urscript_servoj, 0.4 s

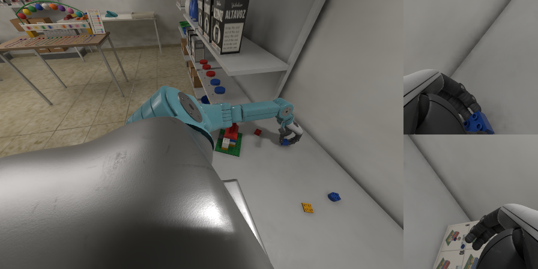R joints 90 77 -80 125 -111 61 -145, 469 -300 237, 0 0 -100, 96 29 0, 51, tips 15 14 124, 21 80 125, 4 79 125. L joints 45 42 -27 64 60 -54 -19, 605 407 40, 0 0 -100, -96 27 0, 25, tips 15 -26 124, 24 -66 125, 6 -67 125. Torso joints 290. Base. Head 78 49. Camera 91 77 582, 14 65 -75, 98 -21 0
servoj([1.5674, 1.3522, -1.3980, 2.1756, -1.9322, 1.0655, -2.5294]) # right
rq_move(121) # right
set_thumb([0.015, 0.014, 0.124]) # right
set_index([0.021, 0.080, 0.125]) # right
set_middle([0.004, 0.079, 0.125]) # right
servoj([0.7820, 0.7278, -0.4740, 1.1083, 1.0430, -0.9465, -0.3295]) # left
rq_move(188) # left
set_thumb([0.015, -0.026, 0.124]) # left
set_index([0.024, -0.066, 0.125]) # left
set_middle([0.006, -0.067, 0.125]) # left
set_torso([0.290])
set_base([0.000, 0.000, 0.0000])
set_head([1.3597, 0.8491])

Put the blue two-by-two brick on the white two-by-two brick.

servoj([1.5676, 1.3524, -1.3979, 2.1766, -1.9327, 1.0659, -2.5287]) # right
rq_move(119) # right
set_thumb([0.015, 0.013, 0.124]) # right
servoj([0.7244, 0.8971, -0.4104, 1.4239, 1.0840, -1.1105, -0.1731]) # left
rq_move(228) # left
set_thumb([0.017, -0.053, 0.114]) # left
set_index([0.022, -0.051, 0.121]) # left
set_middle([0.006, -0.054, 0.120]) # left
set_base([0.000, 0.000, -0.0001])
